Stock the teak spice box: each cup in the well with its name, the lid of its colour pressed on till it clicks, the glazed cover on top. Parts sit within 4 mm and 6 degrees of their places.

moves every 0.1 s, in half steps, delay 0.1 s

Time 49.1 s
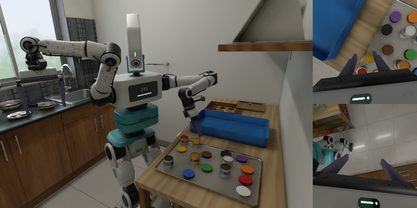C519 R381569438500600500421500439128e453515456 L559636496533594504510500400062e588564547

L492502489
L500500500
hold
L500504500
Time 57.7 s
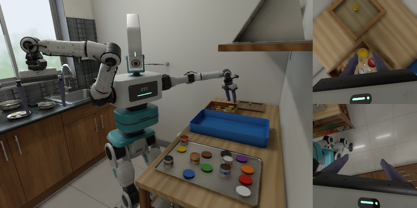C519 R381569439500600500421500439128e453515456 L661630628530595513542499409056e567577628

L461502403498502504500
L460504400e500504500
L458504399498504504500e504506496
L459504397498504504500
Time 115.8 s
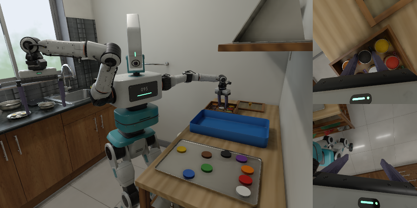C519 R381569439500600500421500439128e453515456 L648648643514598510558500418056e564574631

hold
L498468499e494504504
L497434496500502500500e493500505
L491420482500504500500e489494508
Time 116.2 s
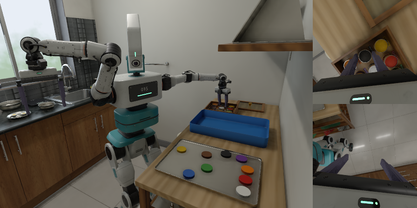C519 R381569439500600500421500439128e453515456 L648643642514598510558500418056e563575632

L481424462500506500511e485494513
L470454434500506500500
L460486413500506500500
L454500404499506502500
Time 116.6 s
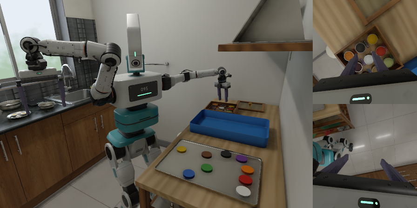C519 R381569439500600500421500439128e453515456 L643630632516598509554499416056e559574634

L453502401499506502500e481506511
L454504399499508502500e494508504
L454504399499508502500e500504500
L453504401499506502500e506500496
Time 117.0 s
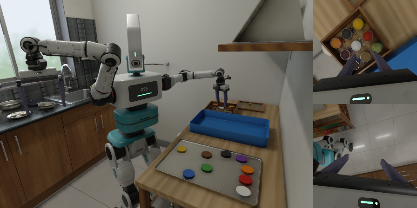C519 R381569439500600500421500439128e453515456 L632631607516598509549500413067e555575637

L453504401497506501500e513500491
L453504401496508503500e520498487
L453504401499508502500e528498480
L455504402499506502500
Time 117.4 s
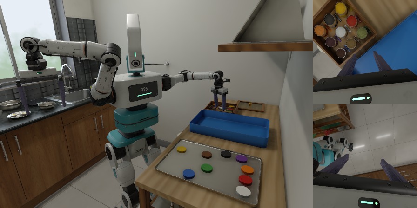C519 R381569439500600500421500439128e453515456 L621631586516598508544500410067e559574634

L456502400497506501500
L455504402499508502500
L455502402499508502500
L454502404499506502500
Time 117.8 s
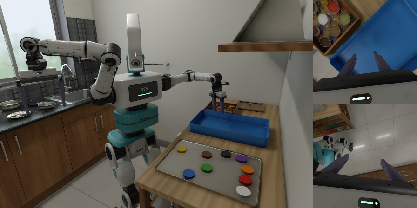C519 R381569439500600500421500439128e453515456 L611632564517598507540500408067e569573627

L454502404499506502500
L455502402497508501500
L455504402498508499500
L456504405500506500500
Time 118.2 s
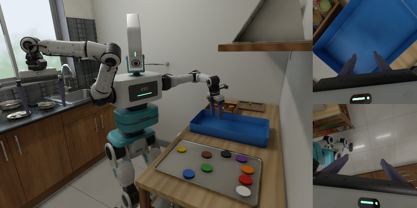C519 R381569439500600500421500439128e453515456 L602632545517598506535500406067e577572617

Re498500499 L456502405499506502500e545492413
L455502402499508502500
L455500402498508499500
L454506404497506501500
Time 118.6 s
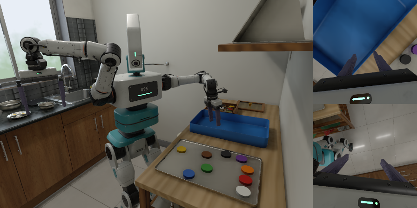C519 R381569439500600500421500439128e453515456 L592633523517598506530501405067e588570597

L456508405497506501500
L456512405500508500500
L456516405500508500500e503500394
L456522405497508501500e494500399
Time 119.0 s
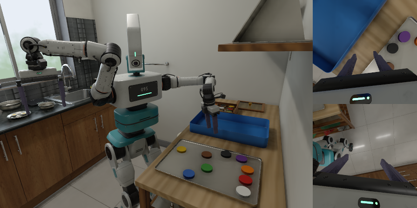C519 R381569439500600500421500439128e453515456 L582635502517598505526501403067e592571573

L457524405497508501500e488506403
L457524405498506499500e481508403
L457522407498506499500
L462520419498506499500
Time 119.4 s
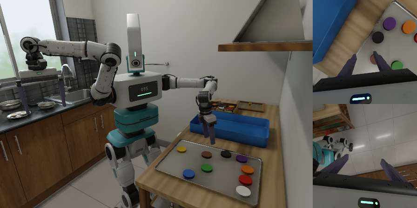C519 R381569439500600500421500439128e453515456 L571641478518598504520501402067e588572545

L469516436497506501500
L484510465
L496502489
hold
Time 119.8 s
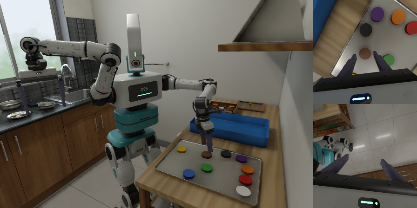C519 R381569439500600500421500439128e453515456 L567643469517598503518500402067e585573537

hold
L499522502
L499546502
L500552500
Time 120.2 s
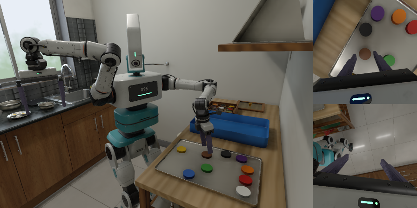C519 R381569439500600500421500439128e453515456 L567648469517598503518500402067e585576537

L500544500500500500480
L500528500
hold
hold
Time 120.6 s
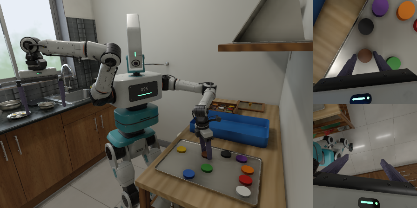C519 R381569439500600500421500439128e453515456 L567654469517598503518500402067e584578536

L500500500
hold
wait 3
L502466505
L506436514500498500500
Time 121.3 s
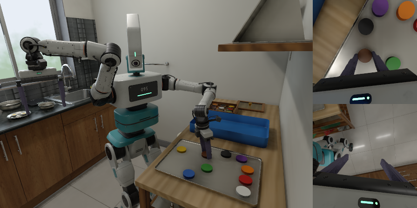C519 R381569439500600500421500439128e453515456 L567654469517598503518500402056e584579537

L519434543500496500500
L531448573502496501500
L540460591502494501500
L543470597502494501500
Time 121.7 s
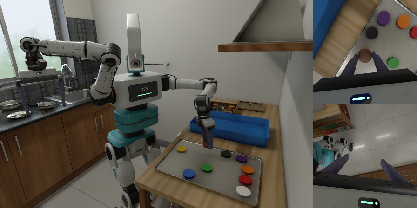C519 R381569439500600500421500439128e453515456 L571641479517598502520499402056e589573546

L543476597503494499500
L544478600503494499500
L544480600
L544482600502496501500
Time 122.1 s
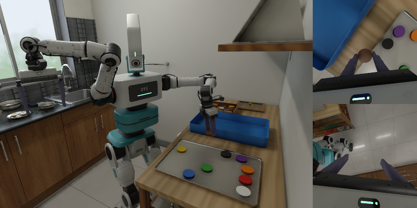C519 R381569439500600500421500439128e453515456 L581635500517598504524499403056e592570569

L544488600502494501500
L544492600501494498500
L544496600501494498500
L546498601502494501500
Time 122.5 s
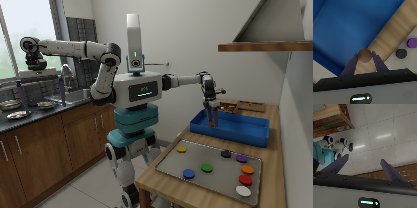C519 R381569439500600500421500439128e453515456 L592632525517598504528499404056e587571600

L546500601502494501500
L545500603503494499500
L543500602501494498500
L544500600500494500500e442508572
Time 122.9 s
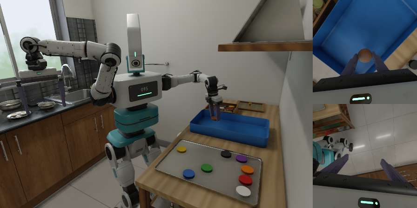C519 R381569439500600500421500439128e453515456 L601632545516599505532500405056e578572616

Re499502502 L546500601e444512559
L544498600503494499500e443512552
L544498600e450506542
L546500601501494498500e455506533
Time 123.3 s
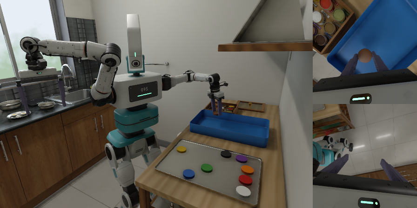C519 R381569439500600500421500439128e453515456 L610632568516599505535499406056e565574630

L546500601501494498500
L544500600501494498500
L543500602502494501500
L543498599502496501500e481502511
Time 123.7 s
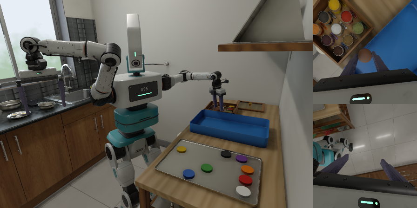C519 R381569439500600500421500439128e453515456 L622632593516599506540499408056e554574638

L541498585501496498500e485508508
L531500569
L517500537501498498500
L505500512
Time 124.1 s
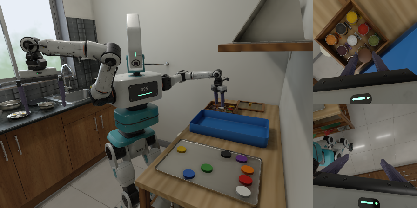C519 R381569439500600500421500439128e453515456 L629632610516599506542499409056e552575639

hold
hold
hold
hold
L503530499
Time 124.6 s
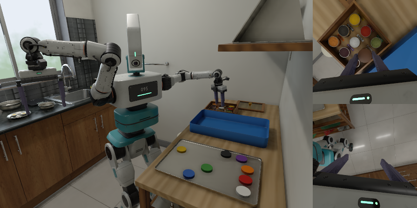C519 R381569439500600500421500439128e453515456 L629632611516598507542499409056e552575639

L503558499
L502558501
L500546500e497508501
L500536500e497510501
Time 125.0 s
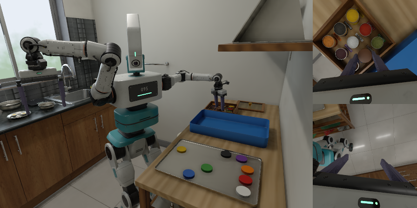C519 R381569439500600500421500439128e453515456 L630641611516598507542500409056e552575639

L502530501
L502526501
L502528501
L502524501
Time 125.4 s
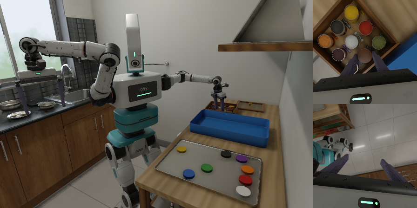C519 R380570438500600500421500439128e453515456 L630646611517598507543499410057e551576639

L502516501499500502500
L500506500
L500498500
L498488499
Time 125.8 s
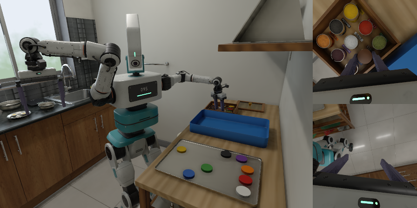C519 R381570439500600500421500439128e453515456 L630647611516598507543500410056e552576639

L498480499
L498484499
hold
hold
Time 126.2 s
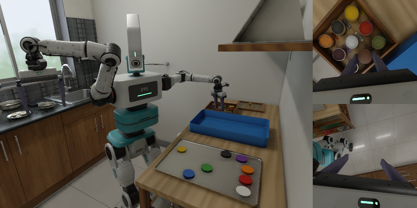C519 R381569439500600500421500439128e453515456 L630644611516598507543500410056e552575639

L500510500
L500518500500500500510
L500514500500500500506
hold
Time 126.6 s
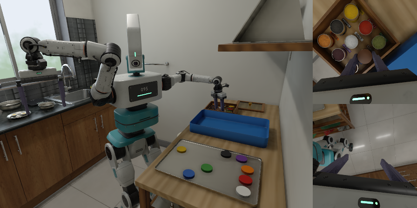C519 R381569439500600500421500439128e453515456 L630646611516598507543500410056e552575639

L500500500
hold
hold
hold
hold
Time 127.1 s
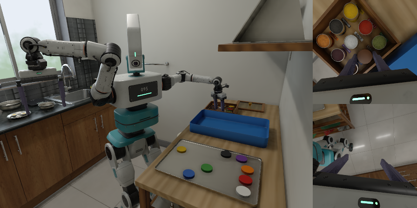C519 R381569439500600500421500439128e453515456 L630647611516598507543500410062e552575639

L500468500e497506501
L498434495
L490424475500502500500
L478434449500506500505
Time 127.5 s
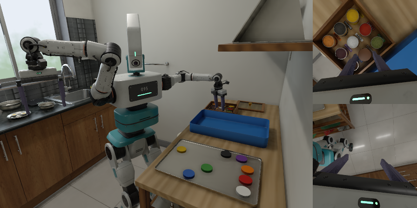C519 R381569439500600500421500439128e453515456 L629637610516598507543499409062e552576639

L468462424500506500500e512500493
L463492408500506500500e522504486
L460504400500506500500e529498483
L458504399499506502500e532494480
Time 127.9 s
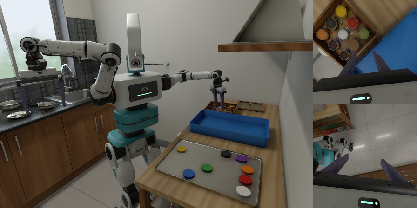C519 R381569439500600500421500439128e453515456 L622631592517598507538500408065e554575638

L458504399499506502500e541496471
L458504399499506502500e545496467
L458504399499506502500e547496463
L457504401499506502500
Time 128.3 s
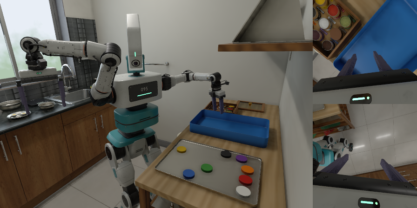C519 R381569439500600500421500439128e453515456 L613631570517598506534500406067e563574632

L460502400500506500500
L460502400498506499500
L458504399497506501500
L458504399499506502500
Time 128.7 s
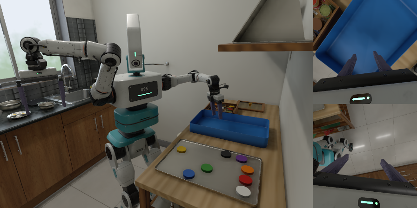C519 R381569439500600500421500439128e453515456 L604632548517598505530500405067e575572619

L460504400499506502500
L460502400497506501500
L457502401498506499500e536492404
L457504401500506500500e531488397
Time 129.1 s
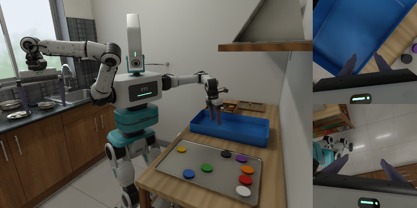C519 R381569439500600500421500439128e453515456 L593633522517598504525500403067e589571594

L460506400500506500500
L460508400497506501500
L459510402497506501500
L459512402498506499500
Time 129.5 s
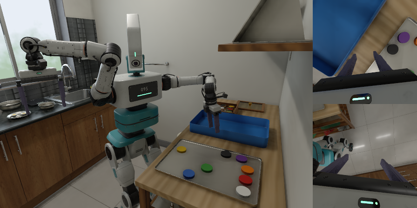C519 R381569439500600500421500439128e453515456 L586634503517598504521500402067e592570576

L458514399498506499500
L458514399499506502500
L459514402499506502500
L459514402498506499500
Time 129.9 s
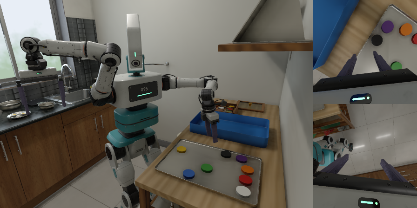C519 R381569439500600500421500439128e453515456 L576637481517599504517501402067e590571552

L459514402498506499500
L460514400498506499500
L462516401498508499500
L463514404498508499500
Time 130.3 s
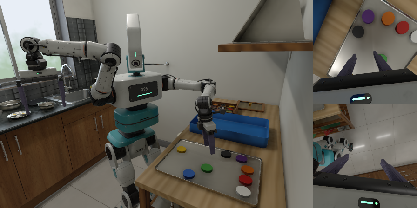C519 R381569439500600500421500439128e453515456 L567640459517598503513501401067e581572530

L466512414
L473510433498504499500
L485506462
hold
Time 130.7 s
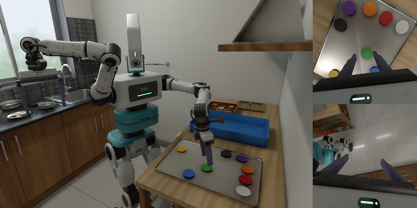C519 R381569439500600500421500439128e453515456 L560643442517598503509501400067e568574514

hold
hold
L503522499
L503544499
